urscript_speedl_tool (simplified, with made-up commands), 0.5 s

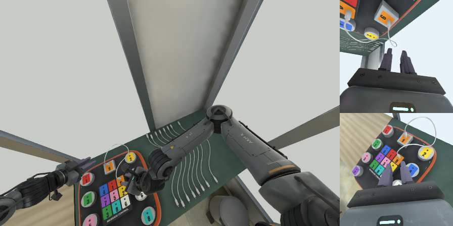R -205 621 49, -69 72 8, 24 13 96, 25. L -409 619 127, 23 76 60, -87 -12 48, 25. Base. Camera 1671, 0 82 57, 100 0 0

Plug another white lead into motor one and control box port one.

right: speedl(in_tool([-0.083, 0.031, -0.092, 0.54, -0.30, 0.55]), a=5)
right: rq_move(187)
left: speedl(in_tool([-0.099, 0.007, 0.079, -0.24, 0.05, 0.94]), a=5)
left: rq_move(186)
set_base([0.000, 0.000, 0.000])
